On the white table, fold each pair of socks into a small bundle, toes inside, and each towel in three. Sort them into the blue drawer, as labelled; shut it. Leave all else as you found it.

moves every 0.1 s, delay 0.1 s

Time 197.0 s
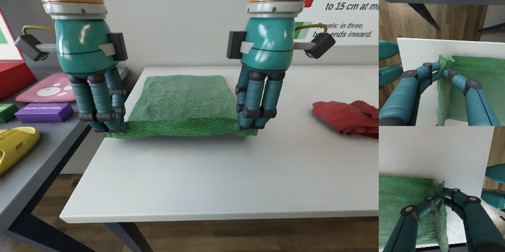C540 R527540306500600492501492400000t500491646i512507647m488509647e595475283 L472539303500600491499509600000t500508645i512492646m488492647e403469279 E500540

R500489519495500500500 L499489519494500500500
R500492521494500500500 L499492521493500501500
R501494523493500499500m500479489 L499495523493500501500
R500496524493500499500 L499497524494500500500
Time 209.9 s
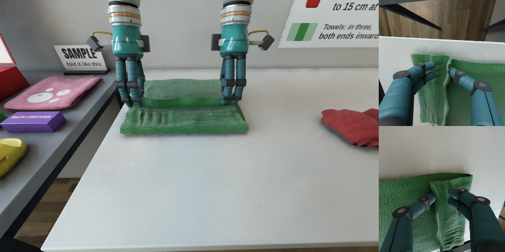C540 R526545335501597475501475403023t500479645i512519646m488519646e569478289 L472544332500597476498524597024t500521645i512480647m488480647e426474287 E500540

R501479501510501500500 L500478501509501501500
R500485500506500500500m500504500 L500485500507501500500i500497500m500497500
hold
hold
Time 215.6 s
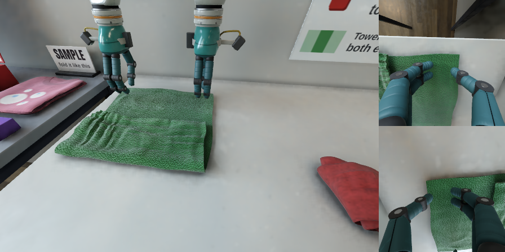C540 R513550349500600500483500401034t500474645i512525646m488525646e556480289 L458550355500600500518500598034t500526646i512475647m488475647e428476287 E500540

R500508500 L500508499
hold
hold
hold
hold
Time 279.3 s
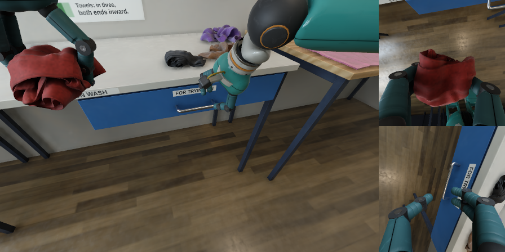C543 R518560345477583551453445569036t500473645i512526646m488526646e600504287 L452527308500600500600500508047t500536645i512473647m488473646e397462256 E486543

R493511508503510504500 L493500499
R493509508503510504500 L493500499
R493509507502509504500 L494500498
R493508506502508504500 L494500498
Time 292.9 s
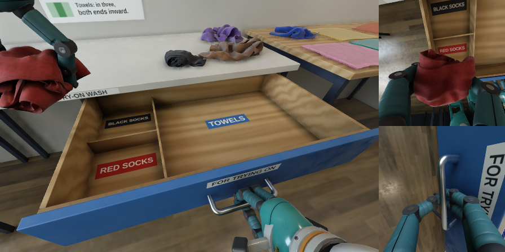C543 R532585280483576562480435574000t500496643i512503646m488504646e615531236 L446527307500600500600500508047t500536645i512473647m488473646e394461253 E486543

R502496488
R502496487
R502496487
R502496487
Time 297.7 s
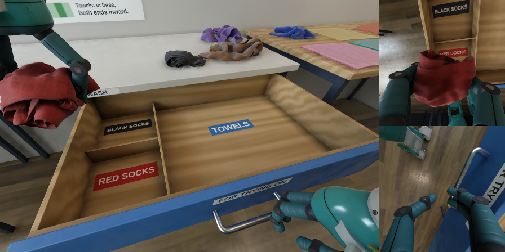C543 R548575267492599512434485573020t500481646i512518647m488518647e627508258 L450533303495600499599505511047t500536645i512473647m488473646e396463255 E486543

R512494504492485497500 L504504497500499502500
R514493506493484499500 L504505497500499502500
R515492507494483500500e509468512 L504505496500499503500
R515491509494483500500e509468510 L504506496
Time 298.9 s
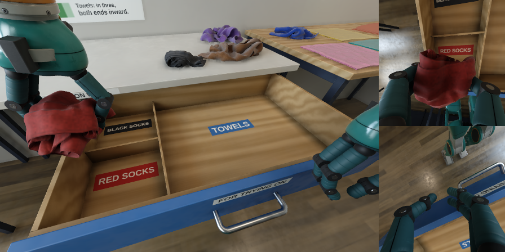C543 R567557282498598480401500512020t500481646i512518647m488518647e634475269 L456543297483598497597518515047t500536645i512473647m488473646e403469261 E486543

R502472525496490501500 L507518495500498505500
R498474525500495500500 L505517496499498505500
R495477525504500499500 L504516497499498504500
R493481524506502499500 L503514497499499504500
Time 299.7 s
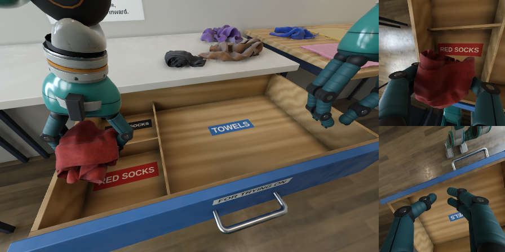C543 R563538303499599487400500506020t500481646i512518647m488518647e628470276 L459556294471596494594530519047t500536645i512473647m488473646e413477265 E486543

R491488523505501500500 L502509499499499503500
R491489523505501500500 L501509499500499503500
R490490523505502500500 L501509499500499503500
R489492522504502499500 L501508499
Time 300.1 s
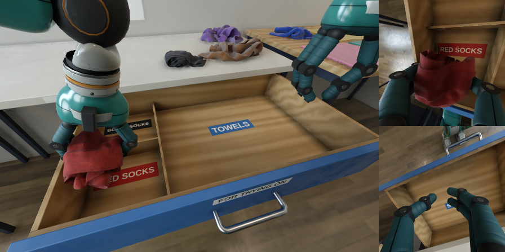C543 R559534314499600494400500508020t500481646i512518647m488518647e624471281 L460560294467594493592534520047t500536645i512473647m488473646e416479267 E486543

R489493522504501499500 L501507500499499502500
R488494522504501500500 L500507500499499503500
R489495520504501500500 L500506500
R493497512 L500504500500500501500
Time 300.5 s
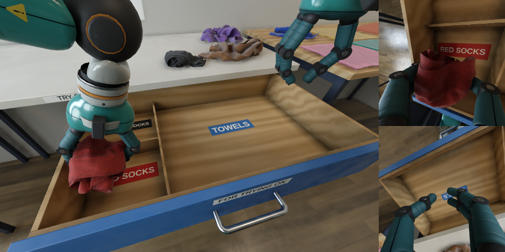C543 R554531323500600500401500510020t500481646i512518647m488518647e618473286 L460563294464593491590537521047t500536645i512473647m488473646e418481267 E486543

hold
R500500500
hold
R500500500
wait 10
L497505499500499501500
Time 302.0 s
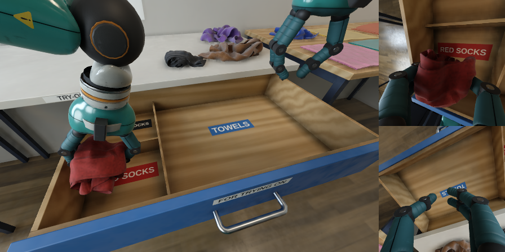C543 R553531324500600501401500510020t500481646i512518647m488518647e618473287 L460564294463593491590538521047t500536645i512473647m488473646e419481268 E486543

L494510498500499503500
L493514498499499503500
L493516498499499503500
L493519498499499504500
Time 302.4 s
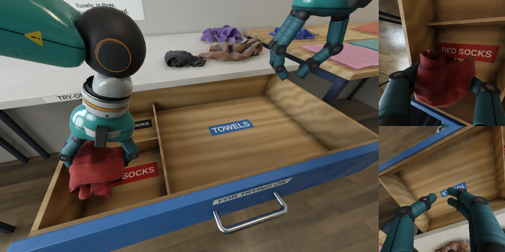C543 R553531324500600501401500510020t500481646i512518647m488518647e618473287 L458568293460591490589541522047t500536645i512473647m488473646e420484267 E486543

L495521499499498505500
L498522499499498505500
L501523500499499504500
L504518501499500503500
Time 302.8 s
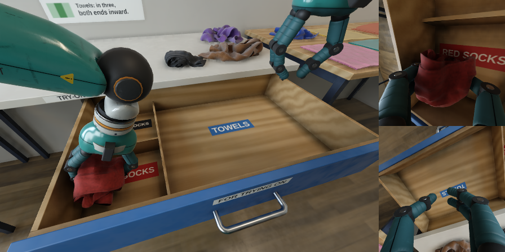C543 R553531324500600501401500510020t500481646i512518647m488518647e618473287 L456577293454588487585547523047t500536645i512473647m488473646e426491267 E486543

L506513501500500503500
L510508502
L512503503
L508500503
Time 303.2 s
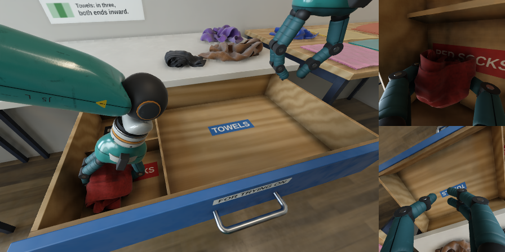C543 R553531324500600501401500510020t500481646i512518647m488518647e618473287 L459583294451586487583550523047t500536645i512473647m488473646e432494268 E486543

L503500501
hold
hold
hold
hold
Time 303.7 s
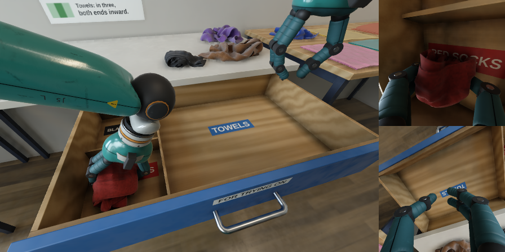C543 R553531324500600501401500510020t500481646i512518647m488518647e618473287 L460583294452587487583550523047t500536645i512473647m488473646e433494268 E486543

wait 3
L500499500500500499500t500502500i500499500m500498501
L500499500500500498500t500514503i500484503m500483504
L500498500500500497500t500527503i500469503m500467503
L500498500501500496500t500535499i500456499m500462500
L501499500501500495500t500534496m500472498
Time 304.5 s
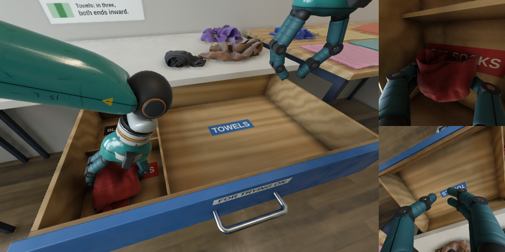C543 R553530324500600501401500510020t500481646i512518647m488518647e618473287 L460581294454588488585547524078t500547649i512453651m488452650e430493268 E486543

L501502499501500495500t500530493m500481496
L501503499500500495500t500526492
L501503499500500496500t500521491
L500502499500500498500t500514493
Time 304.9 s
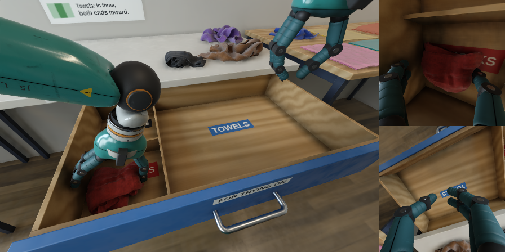C543 R553531324500600501401500510020t500481646i512518647m488518647e618473287 L460581294462592489589539524127t500576645i512427647m488428647e425492267 E486543

L500500499501500499500t500506496m500499500
Lt500499500
Lt500492504
Lt500491505m500499500
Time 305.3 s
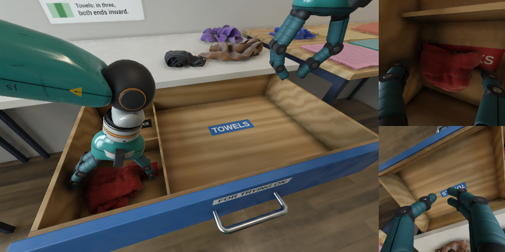C543 R553530324500600501401500510020t500481646i512518647m488518647e618473287 L461581294464593490589538525127t500582641i512427647m488427647e424492266 E486543

hold
hold
L502492501501500496500
L505483502502500492500
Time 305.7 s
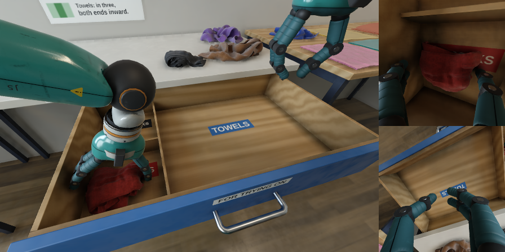C543 R553531324500600501401500510020t500481646i512518647m488518647e618473287 L461581294464593490589537525127t500576645i512427647m488427647e423491266 E486543

L505476502502500490500
L503473501502501490500
L500468501503501489500
L496464501503501488500
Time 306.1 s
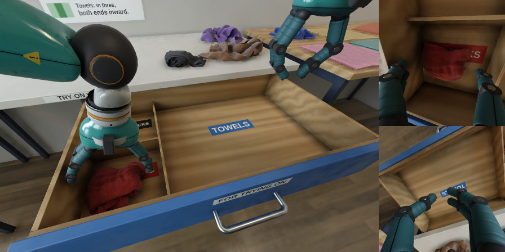C543 R553531324500600501401500510020t500481646i512518647m488518647e618473287 L463570295478597494594523525127t500575645i512426647m488426647e413484264 E486543

L492461502503501487500
L490460503503501487500
L488464503502500490500
L486468503501500494500
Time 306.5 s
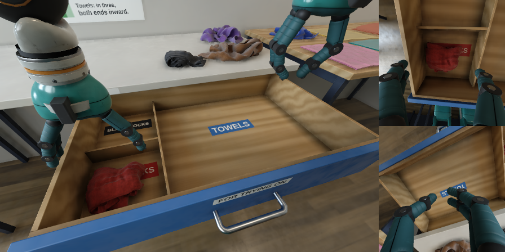C543 R553531324500600501401500510020t500481646i512518647m488518647e618473287 L459551296498600499597502525127t500575645i512426647m488426647e399475257 E486543

L483473503
L481477502
L481482502
L483486502
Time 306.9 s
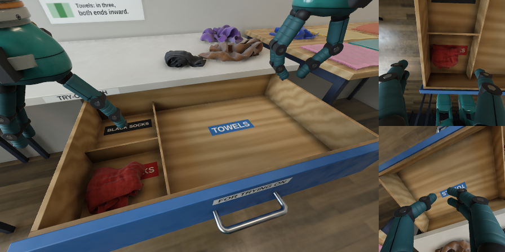C543 R553531324500600501401500510020t500481646i512518647m488518647e618473287 L452542297500600500597500524127t500575645i512426647m488426647e393468252 E486543

L490492501
L496497500
L500500500
hold
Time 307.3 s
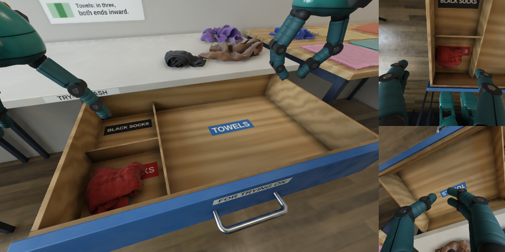C543 R553531324500600501401500510020t500481646i512518647m488518647e618473287 L449539297500600500597500524127t500575645i512426647m488426647e391467250 E486543

hold
B504504500
B511511500
B519518500
B525524499
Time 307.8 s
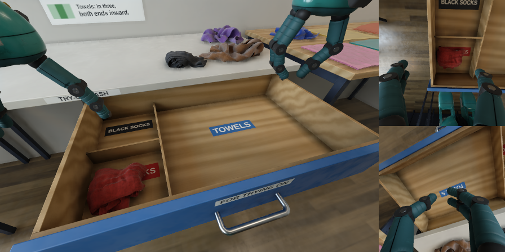C543 R553531324500600501401499510020t500481646i512518647m488518647e615473288 L449538297500600500597500524127t500575645i512426647m488426647e389467252 E486543

B530529499
B533532499
B534532499
B534532499
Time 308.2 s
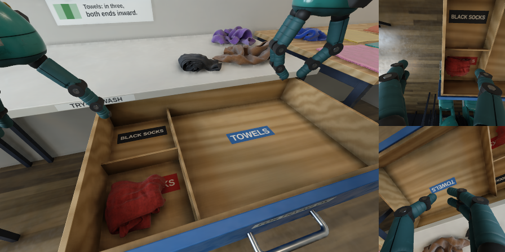C543 R553530324500600501401500510020t500481646i512518647m488518647e618473287 L449539297500600500597500524127t500575645i512426647m488426647e391467250 E486543

B532530499
B527525499
B521520500
B514513500
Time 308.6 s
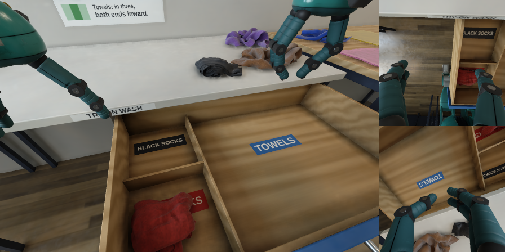C543 R553531324500600501401500510020t500481646i512518647m488518647e617473287 L449539297500600499597500524127t500575645i512426647m488426647e391467251 E486543

B506506500
hold
hold
hold
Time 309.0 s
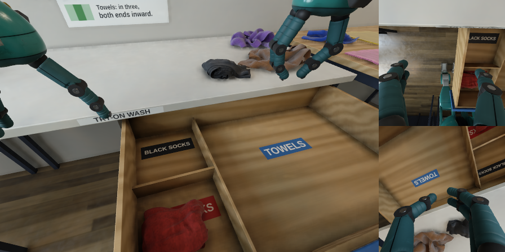C543 R553531324500600501401500510020t500481646i512518647m488518647e618473287 L449539297500600499597500524127t500575645i512426647m488426647e391467250 E486543

hold
hold
hold
hold
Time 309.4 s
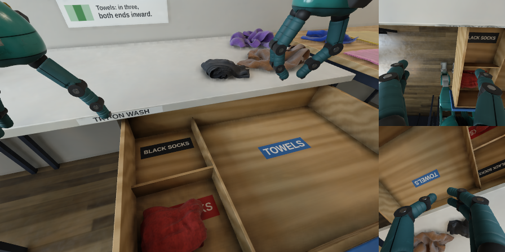C543 R553531324500600501401500510020t500481646i512518647m488518647e618473287 L449539297500600499597500524127t500575645i512426647m488426647e391467250 E486543

R497500505501500500500t500493500i500506500m500506500 L497499500
R494500510501501500500t500485500i500515500m500515500 L494498500
R493500513502501499500t500478500i500523500m500522500 L492497500
R493499513502501499500t500474500i500527500m500527500 L492496500
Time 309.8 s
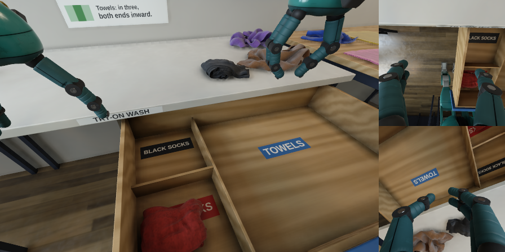C543 R552531327500600502401500511037t500472646i512526647m488526647e615474289 L447538297500600500597500524127t500575645i512426647m488426647e390466249 E486543

R492499514502502500500t500472500i500528500m500528500 L491496499
R491499515502502500500t500473499i500528499m500529499 L491496499
R490499517503502500500t500482500i500520499m500520499 L490496500
R489499518503502499500t500489499i500512499m500512499 L489496500
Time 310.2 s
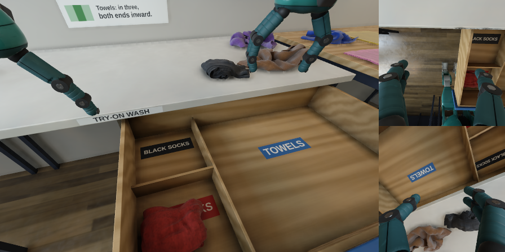C543 R548530333501600505401500513102t500440646i512559647m488559647e610475292 L443536297500600500597500524127t500575645i512426647m488426647e388465247 E486543

R489500520503502499500t500493500 L488495499
R488500521503502500500 L487495499
R487499522504502500500t500498500 L487494500
R487499523504502499500t500501500 L486494500
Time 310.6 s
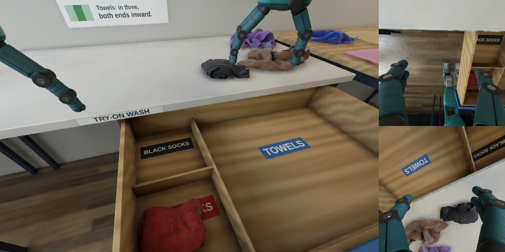C543 R543530342502600509401500516119t500431646i512566647m488567647e603476296 L438534297500600500597500524127t500575645i512426647m488426647e385463244 E486543

R486499523504502499500 L485494500
R486499523503502499500 L486494499500499500500
R487499523503502499500 L486494499
R487499523504502500500 L486494499
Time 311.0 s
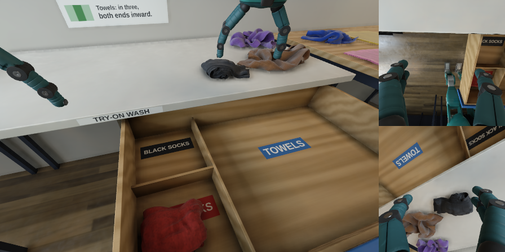C543 R537529353504599514402501519117t500432646i512567647m488567647e593476301 L432531296500600500597500525127t500575645i512426647m488426647e383461240 E486543

R487499523504502500500 L486495500
R487499522504502499500 L487495500
R489499520503502499500 L488495500
R489499518503502500500 L489495499
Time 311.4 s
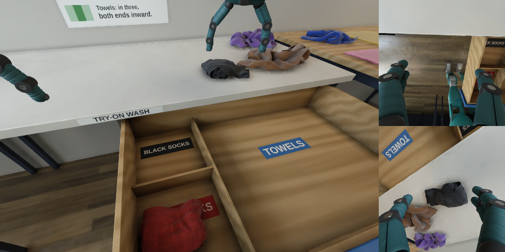C543 R532529362505598519403501523117t500432646i512567647m488567647e584476303 L426529296500600500597500525127t500575645i512426647m488426647e381460237 E486543

R490499517503502500500 L490495499
R491500516503501499500 L491496500
R492500514503501499500 L492497500
R492500513502501500500 L492497500
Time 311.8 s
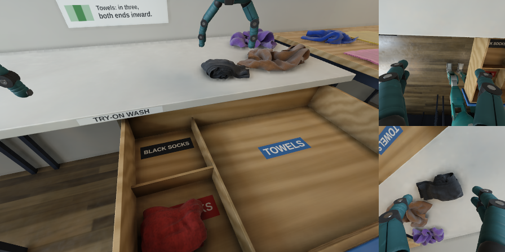C543 R528529370506597522403501525117t500432646i512567647m488567647e576475305 L422527296500600500597500525127t500575645i512426647m488426647e380459234 E486543

R492499513502501500500 L492496500
R494499511 L493497500
R497500506501501500500 L496499500
R499500502
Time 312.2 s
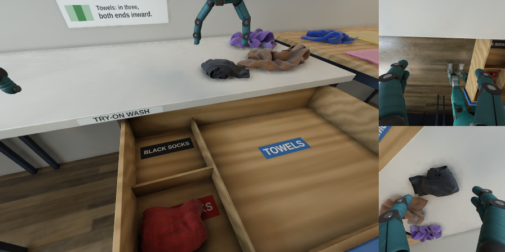C543 R525528375507597524404500526117t500432646i512567647m488567647e571474306 L419526296500600500597500525127t500575645i512426647m488426647e379458233 E486543

L500500499
R500500500
R500501500
R501506501500497499500
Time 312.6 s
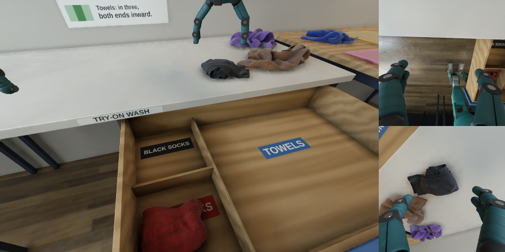C543 R525529375507597525404500527117t500432646i512567647m488567647e571474306 L419526296500600500597500525127t500575645i512426647m488426647e379458233 E486543

R503512503500493498500
R504517504500490498500
R504520505500489497500
R504523505500491497500
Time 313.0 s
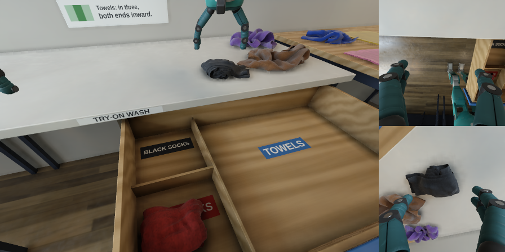C543 R526534377507596525401503516117t500432646i512567647m488567647e570477305 L419526296500600500597500525127t500575645i512426647m488426647e379458233 E486543

R503525506500493498500
R502524506
R502521506
R501518505
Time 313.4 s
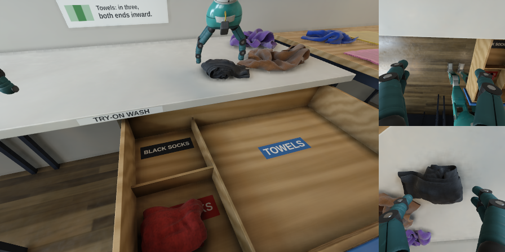C543 R527545379507596526400505507117t500432646i512567647m488567647e567482304 L419526296500600500597500525127t500575645i512426647m488426647e379458233 E486543

R501515504
R500509502
hold
hold
